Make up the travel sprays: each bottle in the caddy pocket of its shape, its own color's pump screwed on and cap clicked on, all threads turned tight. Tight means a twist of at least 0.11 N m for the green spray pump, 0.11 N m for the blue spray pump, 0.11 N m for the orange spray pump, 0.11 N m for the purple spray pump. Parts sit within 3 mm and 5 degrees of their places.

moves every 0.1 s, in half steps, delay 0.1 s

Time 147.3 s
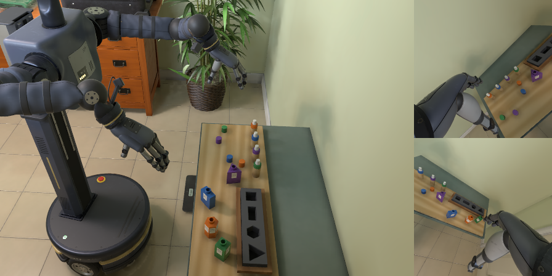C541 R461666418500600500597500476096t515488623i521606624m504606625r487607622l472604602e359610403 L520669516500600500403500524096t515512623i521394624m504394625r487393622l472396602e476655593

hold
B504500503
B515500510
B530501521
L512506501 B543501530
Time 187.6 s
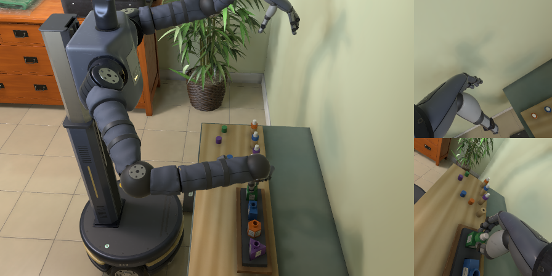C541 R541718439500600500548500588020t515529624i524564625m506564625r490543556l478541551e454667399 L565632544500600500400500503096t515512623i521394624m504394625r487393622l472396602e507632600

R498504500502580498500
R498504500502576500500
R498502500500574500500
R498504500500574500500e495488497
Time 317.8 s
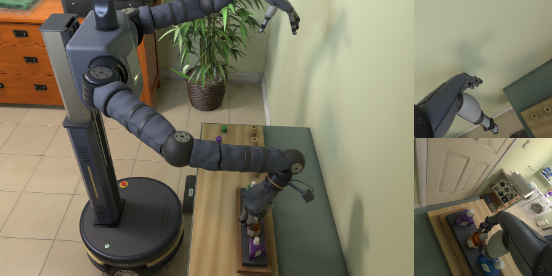C541 R539719405500600500411500454024t509528624i525565625m507568625r490543556l478542551e485657418 L565632544500600500400500503096t515512623i521394624m504394625r487393622l472396602e507631601

Rt503495500i499506500r500498504l500498504
Rt504496500r500499503l500499503
Rt504498500i499503500r500498507l501498506
R500496500t503499501i499502501r500500504
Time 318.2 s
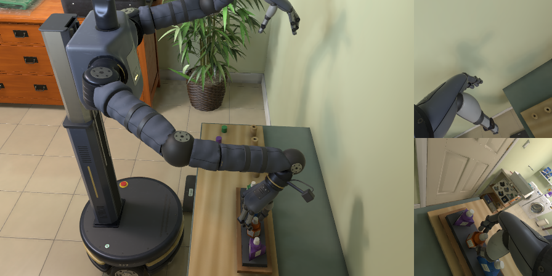C541 R539719405500600500411500454033t512523624i524570625m507571625r490541560l478540555e485657418 L565632544500600500400500503096t515512623i521394624m504394625r487393622l472396602e507631601

R500482500r500500504l500500503
R499466504500498500500t502500500r500500502l500500502e496472493
R496454521500478498500t501500500r500500502l500500502e487456480
R493452542500456498500e480452474
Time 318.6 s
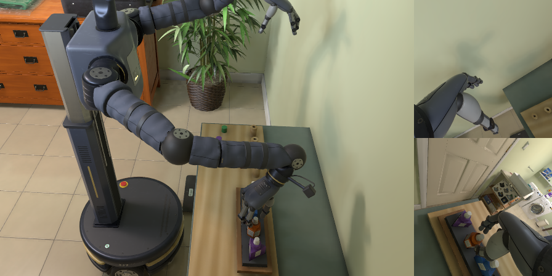C541 R539713407500600500415500448034t515523624i524572626m507571625r490541564l478539558e483651415 L565632544500600500400500503096t515512623i521394624m504394625r487393622l472396602e507631601

R490470566500434500500r500499501e478450476 Le500500500
R486490579500418502500r500499501e480454482
R484498585500414502500e482466485
R486500587500412500500e485478489
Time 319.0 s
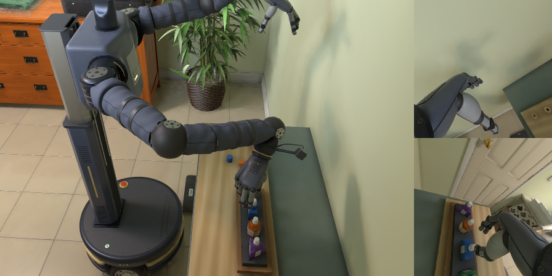C541 R537708423500600500457500410034t515522624i524572626m507571625r490540565l478539559e479642411 L565632544500600500400500503096t515512623i521394624m504394625r487393622l472396602e507631601

R486502585500412500500
R486500585500412500500
R488498587500412500500
R486500587500412502500e490490492
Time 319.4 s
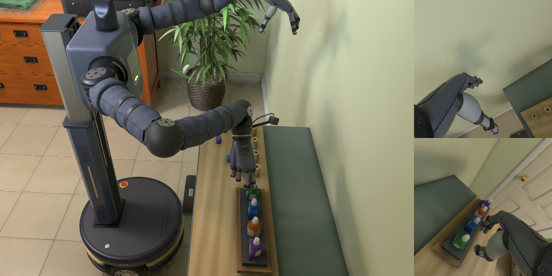C541 R534709442500600499524499403034t515522624i524572626m507571625r490540566l478539559e476640409 L565632544500600500400500503096t515512623i521394624m504394625r487393622l472396602e507631601

R486500587500412502500e490494492
R488500585502412500500
R488500585502412500500
R485500583500412500500
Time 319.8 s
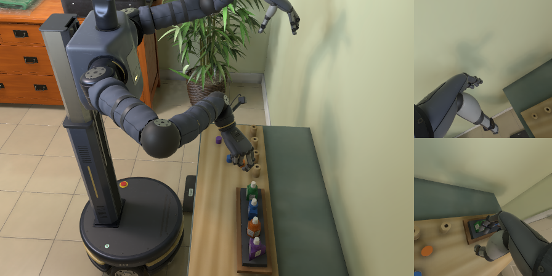C541 R531709461500600500580500440034t515522624i524572626m507571625r490540566l478539559e474639407 L565632544500600500400500503096t515512623i521394624m504394625r487393622l472396602e507631601

R486500585500412500500e493496495
R488502585502412500500e493494495
R488508585502412500500
R489524580500418502500
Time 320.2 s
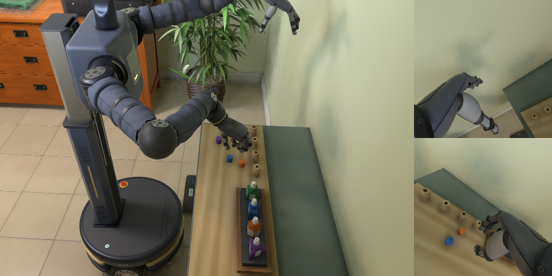C541 R527709480501600499600500504034t515522624i524572626m507571625r490540566l478539559e473639407 L565632544500600500400500503096t515512623i521394624m504394625r487393622l472396602e507631601

R492554559500440502500
R497578533502464500500e519532512
R501572514502484500500
R501550504
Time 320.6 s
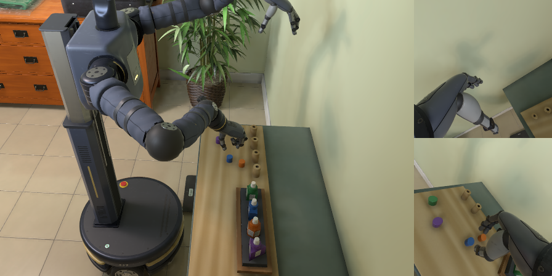C541 R526723489500600499593500536034t515522624i524572626m507571625r490540566l478539559e477645410 L565632544500600500400500503096t515512623i521394624m504394625r487393622l472396602e507631601

R500526498502500500500
hold
hold
hold
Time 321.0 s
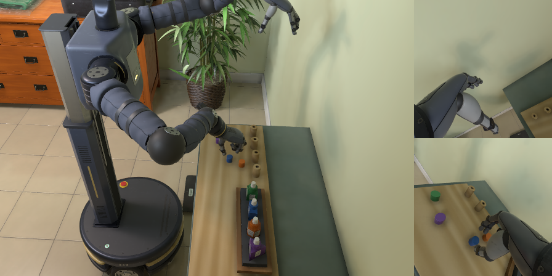C541 R526726489501600500593500536034t515522624i524572626m507571625r490540566l478539559e477647410 L565632544500600500400500503096t515512623i521394624m504394625r487393622l472396602e507631601

R500510500
R498520498500500502500
R496526499
R498526500t500504500i500494499m499496500
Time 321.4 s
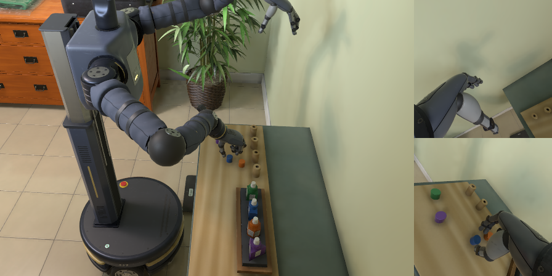C541 R526730489500600500593500536034t515522624i524572626m507571625r490540566l478539559e478649410 L565632544500600500400500503096t515512623i521394624m504394625r487393622l472396602e507631601

R500522500t500505500
R500516500t500505500i500494500m500496500
R500508500t500504500i500496500m500496500
R500504500t500504500m500496500
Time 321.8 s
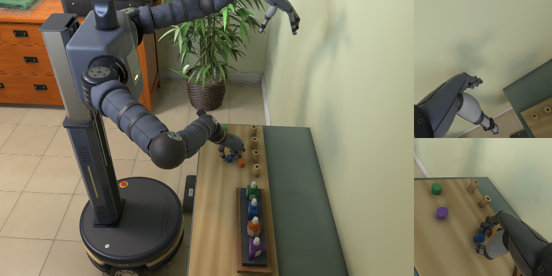C541 R526734489500600500593500536023t515528624i524565625m506566625r490540566l478539559e478651410 L565632544500600500400500503096t515512623i521394624m504394625r487393622l472396602e507631601

Rt500504499m500498500
Rt501515496i499493498m500494498r500500498l501500498
Rt502518494i499491497m500493497r500500497
Rt501512497i499493498m500495498l501500497
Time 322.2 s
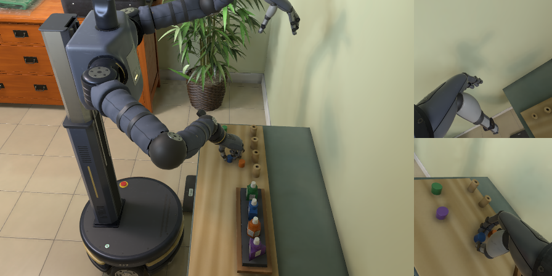C541 R526734489500600500593500536017t515532624i524564625m506563625r490540564l479539558e478652410 L565632544500600500400500503096t515512623i521394624m504394625r487393622l472396602e507631601

R498498500t502512497i499491498m500494498r500500497
R500486500t501511497i499492498r500500497l501500498
R501468496500502500500t501511497l500500498
R504446479500504500500t501509497i499494498m499496498r500500497l500500498e482462483
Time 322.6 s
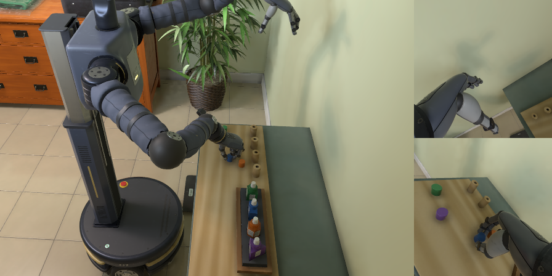C541 R526731488500600500594500535017t515531624i524563625m507563625r490540561l479539555e477650410 L565632544500600500400500503096t515512623i521394624m504394625r487393622l472396602e507631601

R509434457500506500500t501508498i499495499m499497499l500500498e465452473 Le498500502
R514440433500508500500t501506498i499496499m500498499r500501497l500501498e447460462
R516452415500510500500l500501498e436472461
R518460406500510500500
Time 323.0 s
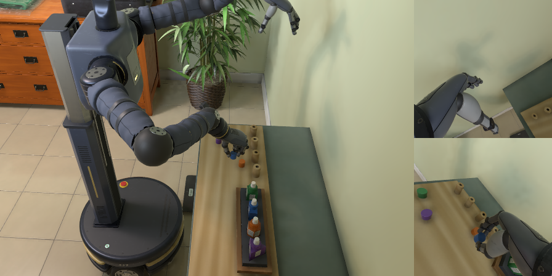C541 R529718475500600500596500529017t515531624i524563625m506563625r490541558l479540552e466641402 L565632544500600500400500503096t515512623i521394624m504394625r487393622l472396602e507630601

R520464405500510500500r499501499l500501499
R518464406498512500500t502508498i499495498m500497499l500501499
R519462408498512500500t502509498i499494498r500501499
R519462408500512500500t502510498m500496499r500501499l500501499
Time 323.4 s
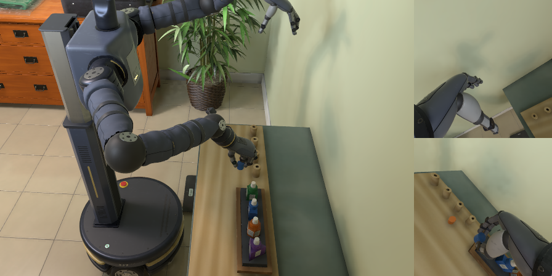C541 R533710454500600500598500521017t515531624i524563625m506563624r490542557l478541551e452640395 L565632544500600500400500503096t515512623i521394624m504394625r487393622l472396602e507631601

R520462405500512500500t501511497r500502499
R520464405500512500500i499493498
R519468408500512500500
R516488415498510500500t501510497i498494498e481500496
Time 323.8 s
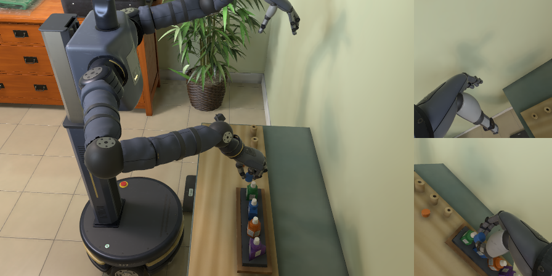C541 R538702433500600500599500512017t515531624i524563625m507563625r490543556l478542551e443641392 L565632544500600500400500503096t515512623i521394624m504394625r487393622l472396602e507631601

R515512427498508500500e494498499
R511528455500506500500t502509498
R504532483
R499520496
